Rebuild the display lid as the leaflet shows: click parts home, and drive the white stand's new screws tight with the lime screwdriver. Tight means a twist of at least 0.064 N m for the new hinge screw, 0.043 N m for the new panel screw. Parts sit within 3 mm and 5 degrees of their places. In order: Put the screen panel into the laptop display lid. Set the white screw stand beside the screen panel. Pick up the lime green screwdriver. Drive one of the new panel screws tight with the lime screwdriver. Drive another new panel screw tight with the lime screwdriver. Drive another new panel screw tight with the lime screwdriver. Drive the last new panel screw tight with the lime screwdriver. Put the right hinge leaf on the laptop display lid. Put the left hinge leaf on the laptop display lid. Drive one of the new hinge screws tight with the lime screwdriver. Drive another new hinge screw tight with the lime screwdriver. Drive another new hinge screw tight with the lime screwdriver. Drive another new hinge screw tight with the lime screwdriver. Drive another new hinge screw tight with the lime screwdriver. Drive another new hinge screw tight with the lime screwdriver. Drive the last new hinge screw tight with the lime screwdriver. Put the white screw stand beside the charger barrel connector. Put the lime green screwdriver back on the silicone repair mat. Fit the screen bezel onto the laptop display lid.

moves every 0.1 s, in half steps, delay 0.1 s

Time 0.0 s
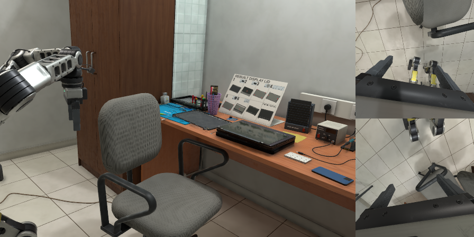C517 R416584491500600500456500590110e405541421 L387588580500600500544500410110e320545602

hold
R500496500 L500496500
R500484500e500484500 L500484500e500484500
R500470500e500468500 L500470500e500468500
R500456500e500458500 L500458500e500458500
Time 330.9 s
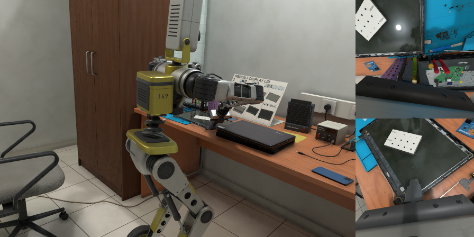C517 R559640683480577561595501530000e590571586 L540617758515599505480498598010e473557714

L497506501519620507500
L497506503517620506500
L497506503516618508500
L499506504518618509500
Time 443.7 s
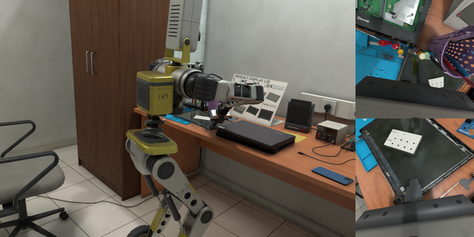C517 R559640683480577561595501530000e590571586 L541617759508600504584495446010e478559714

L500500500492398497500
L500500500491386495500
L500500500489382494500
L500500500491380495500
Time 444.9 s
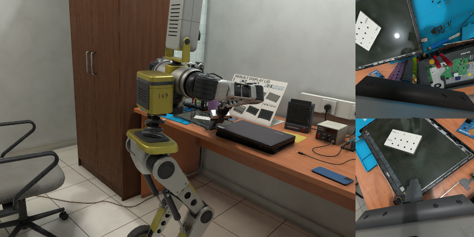C517 R559640683480577561595501530000e589571586 L541617758508600504468499595010e478558714

L499508502500496500500
L499506502500508500500
L499506502503550503500
L499506502509596505500
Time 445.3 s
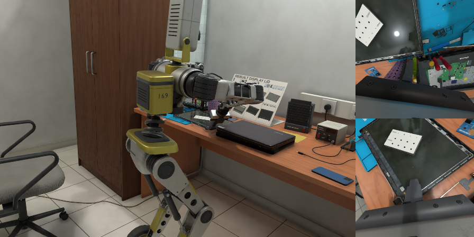C517 R559640683480577561595501530000e589571586 L541618758508600504481498598010e478558714

L499506502511618506500
L499506502509622505500
L499506502509622505500
L499506502511622506500e499494502
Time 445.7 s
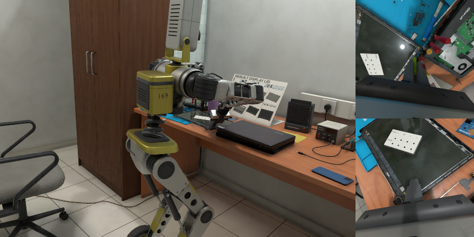C517 R559640683480577561595501530000e589571586 L541618759508600504563492577010e479559714

L499506502511622506500
L499506502509622505500
L499506502509622505500
L499506502511622506500
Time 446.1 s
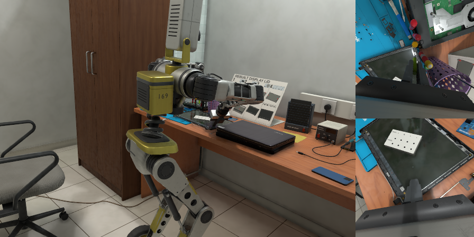C517 R559640683480577561595501530000e590571586 L541618759508600504600492499010e479558714

L499506502511624506500
L499506502509616505500
L499506502507572505500
L499506502504528501500
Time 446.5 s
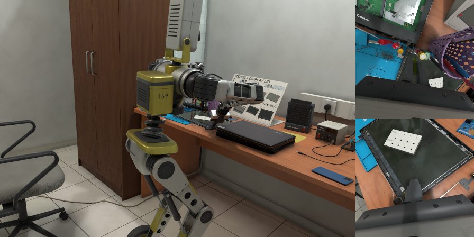C517 R559640683480577561595501530000e590571586 L541618759508600504572497431010e479559714

L499506502
hold
hold
L499498502499490502500
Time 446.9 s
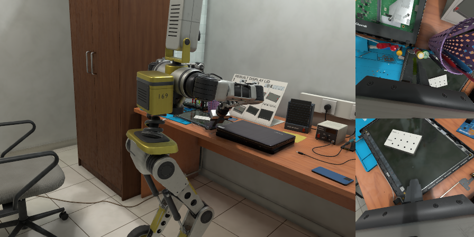C517 R559640683480577561595501530000e590571586 L541618759508600504570497429010e478559714

L499492502500480500500
L502492501498486499500
hold
L502500501500500500500
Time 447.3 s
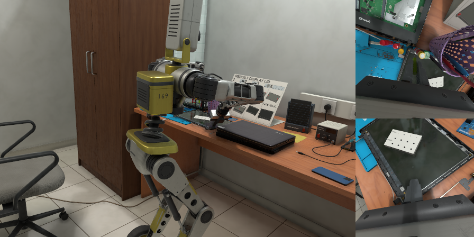C517 R559640683480577561595501530000e590571586 L541616759508600504577496436010e479558714

L500500500
hold
hold
L500502500500506500500
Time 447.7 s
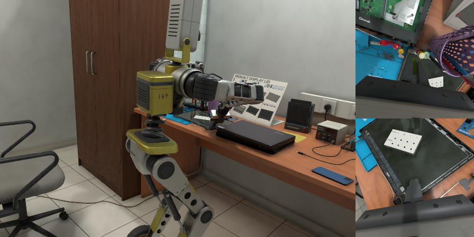C517 R559640683480577561595501530000e590571586 L541616759508600504577497436010e479558714

L501502498502514501500
L501502498498484499500
L500500500494430498500
Re500500500 L500500500491394495500e500494500
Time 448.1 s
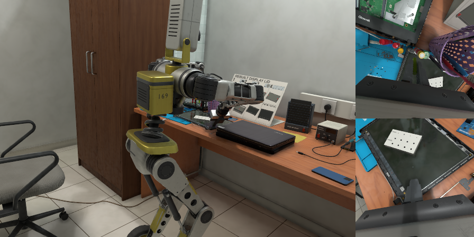C517 R559640683480577561595501530000e590571586 L541616759508600504587495451010e479558714

L500502500491384495500
L500500500491382495500
L500500500491380497500
L500500500491380495500
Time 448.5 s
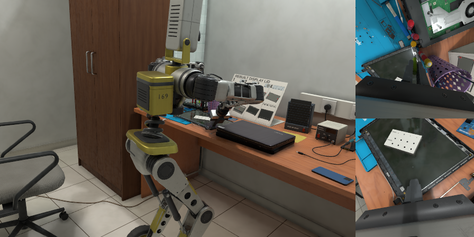C517 R559640683480577561595501530000e590570586 L541616758508600504593491536010e478558714

L500500500491382495500
L500502500491382495500
L500502500489382494500
L500500500491382495500e499496502
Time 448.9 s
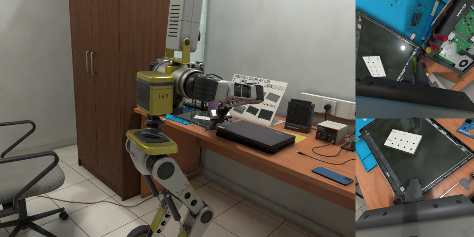C517 R559640683480577561595501530000e590570586 L541617758508600504530494595010e478558714

L500500500491380495500
L503500499491380495500
L500502500489382496500
L500500500491382497500
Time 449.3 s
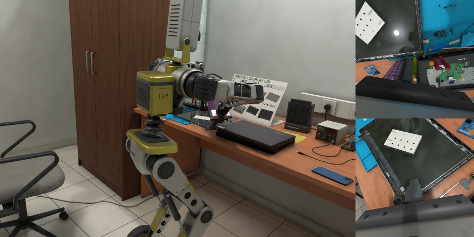C517 R559640683480577561595501530000e590570586 L541617758508600504445501584010e478558714

L502500501491382495500e497494501
L502500501491382495500
L500502500491382495500
L500506500492412497500
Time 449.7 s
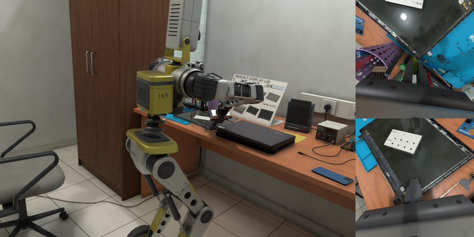C517 R559640683480577561595501530000e589570586 L541617758508600504401508511010e478557714

L499510502496458499500
L500508500
L500506500
L500506500502532501500
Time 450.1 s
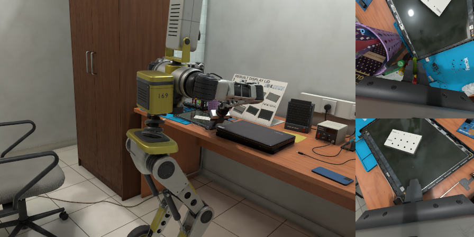C517 R559640683480577561595501530000e589570586 L541618758508600504401508492010e478558714

L500506500505580504500
L500506500509610505500
L500506500509620505500
L497506501509622505500
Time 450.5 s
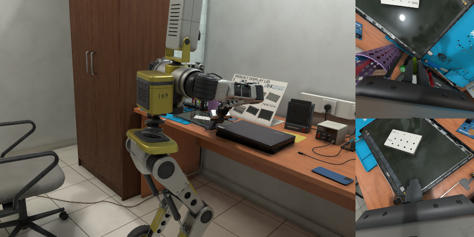C517 R559640683480577561595501530000e589570586 L541618758508600504419504558010e478558714

L497506501509622505500e497496501
L497506501511622506500
L497506501511622506500
L499506502509622505500
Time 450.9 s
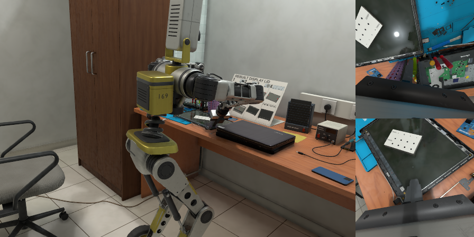C517 R559640683480577561595501530000e590570586 L541618758509600504505495600010e478558714

L499506502509620505500
L499506502511620506500
L499506502511622506500
L499506502511622506500
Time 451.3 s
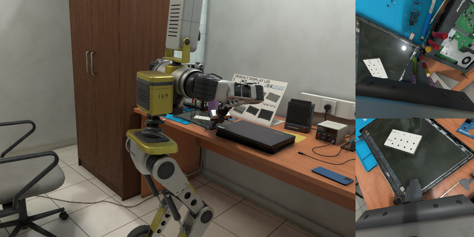C517 R559640683480577561595501530000e589570586 L541618758509600504573491568010e478559714

L499506502511622506500
L499506502511622506500e500496500
L499506502511622506500
L499506502511622506500
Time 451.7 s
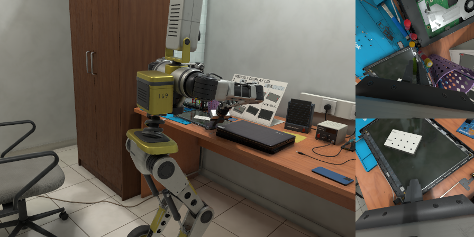C517 R559640683480577561595501530000e589570586 L541618758509600504599492485010e478558714

L499506502511622506500
L499506502507590505500
L499506502503542503500
hold
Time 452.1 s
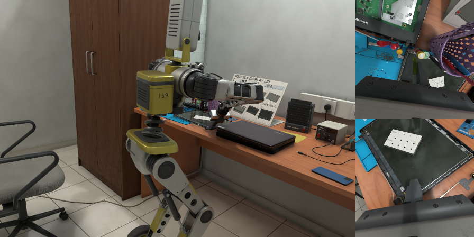C517 R559640683480577561595501530000e589570586 L541618758509600504572496431010e479559714

L499506502501504503500
hold
hold
L497504501500500500500
L497498501500490500500
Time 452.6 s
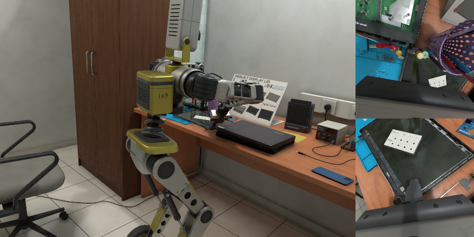C517 R559640683480577561595501530000e589570586 L541618758508600504571497430010e479559714

L499492502500482500500
L502492501500486500500
hold
L500500500
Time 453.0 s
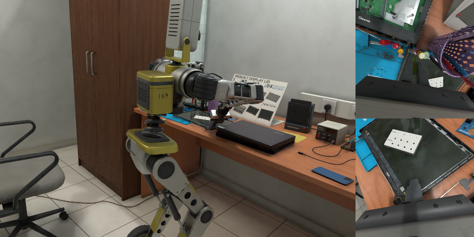C517 R559640683480577561595501530000e589570586 L541616759508600504578497437010e479558714

L500500500
hold
L500498500
L498496499
L492490493
L482484481500496500500
